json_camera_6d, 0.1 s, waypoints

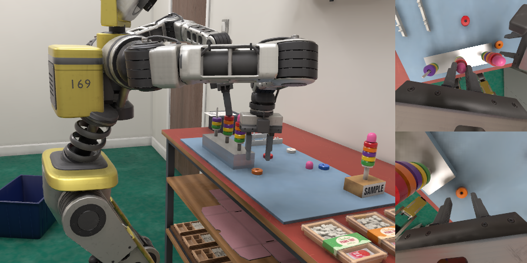R 170 68 1068, -4 97 25, 100 3 3, 44. L 98 -66 1187, 16 96 23, -6 24 -97, 21. Base. Camera 386, 4 -97 -25
{"right": {"position": [0.170, 0.068, 1.068], "rotation": [-0.023, -0.248, 0.968, 0.999, 0.033, 0.033], "gripper": 0.044}, "left": {"position": [0.098, -0.066, 1.187], "rotation": [0.985, -0.144, -0.096, -0.059, 0.243, -0.968], "gripper": 0.021}, "base": [0.000, 0.000, 0.000]}

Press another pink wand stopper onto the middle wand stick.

{"right": {"position": [0.171, 0.068, 1.069], "rotation": [-0.024, -0.247, 0.969, 0.999, 0.034, 0.033], "gripper": 0.044}, "left": {"position": [0.097, -0.056, 1.190], "rotation": [0.986, -0.137, -0.095, -0.059, 0.243, -0.968], "gripper": 0.001}, "base": [0.000, 0.000, 0.000]}
